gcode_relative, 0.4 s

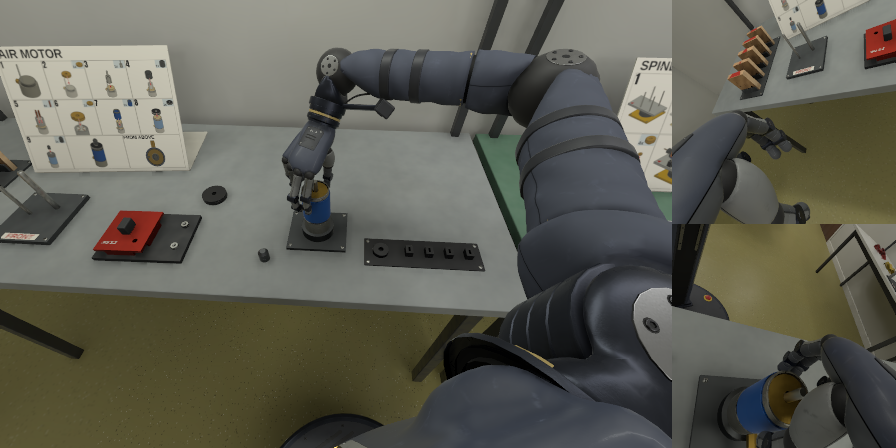R 498 -225 119, 1 0 -100, -46 89 0, 65, tips 15 7 125, 24 86 125, 6 87 125, -10 40 66, -21 39 59. L 435 431 222, 0 -1 -100, -100 0 0, 56, tips 15 -11 124, 24 -82 126, 7 -82 125, -10 -41 66, -21 -39 59. Base. Head -31 50. Camera 116 -41 529, 55 -33 -76, -52 -86 0

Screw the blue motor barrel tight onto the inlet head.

T1 G91 G1 X-0.9 Y-0.7 Z0.6 A0.4 B0.4 C37.3 S64.9
